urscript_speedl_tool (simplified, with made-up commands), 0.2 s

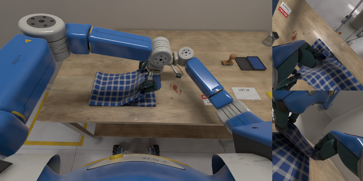R 26 482 429, -67 74 0, -74 -67 0, 0, tips 15 33 124, 21 46 124, 4 44 124. L 25 481 299, -67 75 0, -75 -67 0, 0, tips 14 -36 125, 22 -48 125, 4 -48 125. Base. Head 0 58. Camera 1441, 0 85 53, 100 0 0

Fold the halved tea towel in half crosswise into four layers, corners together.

right: speedl(in_tool([0.001, -0.122, 0.010, -0.02, 0.00, 0.00]), a=5)
right: rq_move(255)
right: set_thumb([0.000, 0.000, 0.000])
right: set_index([0.000, 0.000, 0.000])
right: set_middle([0.000, 0.000, 0.000])
left: speedl(in_tool([-0.001, -0.121, 0.008, -0.04, 0.00, 0.00]), a=5)
left: rq_move(255)
left: set_thumb([0.000, 0.000, 0.000])
left: set_index([0.000, 0.000, 0.000])
left: set_middle([0.000, 0.000, 0.000])
set_base([0.000, 0.000, 0.00])
set_head([0.00, 0.00])
